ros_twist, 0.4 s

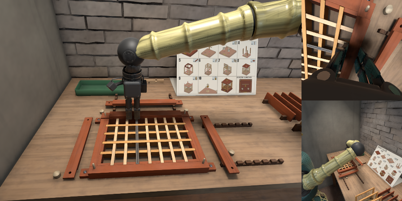R 694 97 49, 0 0 -100, 99 -13 0, 29. Camera 190 154 450, 80 -20 -57, -21 -98 4

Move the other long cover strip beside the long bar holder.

twist: {linear: {x: 0.000, y: -0.001, z: 0.040}, angular: {x: 0.00, y: 0.00, z: 0.00}}
gripper: {position: 0.000}
